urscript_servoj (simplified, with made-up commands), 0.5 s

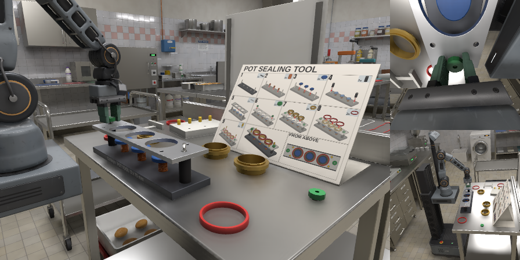R joints -12 -4 141 0 44 90, 324 55 109, -1 -1 -100, -98 -21 1, 30. Torso joints 519. Base. Camera 24 -754 273, 60 76 -24, 78 -62 -1
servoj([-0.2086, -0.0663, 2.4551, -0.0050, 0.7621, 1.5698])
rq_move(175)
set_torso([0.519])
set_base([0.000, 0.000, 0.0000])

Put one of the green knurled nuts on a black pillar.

servoj([-0.2076, -0.0561, 2.4522, -0.0035, 0.7578, 2.6126])
rq_move(191)
set_base([0.000, 0.000, -0.0002])
